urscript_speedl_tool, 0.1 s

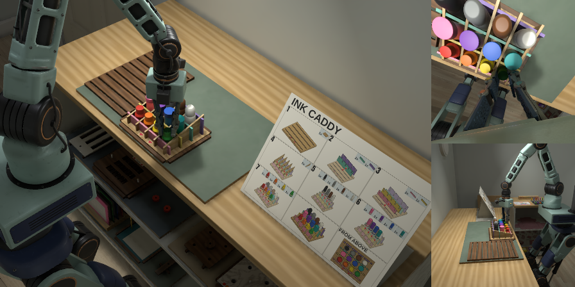R -82 1019 1054, 0 100 0, 99 0 -11, 22. Base. Camera 1910, 4 71 70, 100 -5 0

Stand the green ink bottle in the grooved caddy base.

speedl(in_tool([0.000, 0.000, 0.000, 0.00, 0.00, 0.00]), a=5)
rq_move(187)
set_base([0.000, 0.000, 0.00])
